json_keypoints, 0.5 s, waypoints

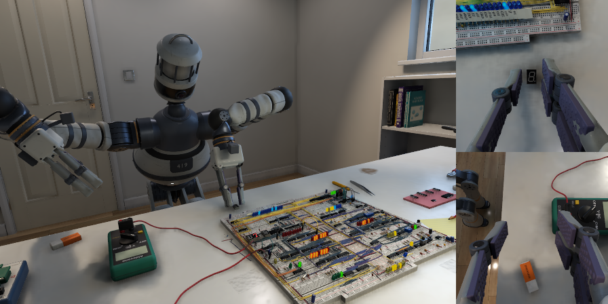R 475 -309 142, -1 60 -80, 100 1 0, 60. L 501 36 26, 44 -6 -89, -8 -100 2, 25. Camera 1175 -260 339, -89 38 -24, 40 91 -6
{"right": {"points": [475.8, -381.2, 238.3, 435.0, -309.5, 142.5, 514.8, -308.8, 142.3]}, "left": {"points": [447.7, 43.0, 133.1, 498.9, 14.0, 26.2, 502.7, 58.5, 25.2]}}

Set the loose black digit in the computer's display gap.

{"right": {"points": [475.9, -381.0, 238.3, 435.1, -309.3, 142.4, 514.8, -308.6, 142.2]}, "left": {"points": [450.4, 49.6, 132.4, 500.9, 27.2, 25.5, 502.6, 47.0, 24.0]}}
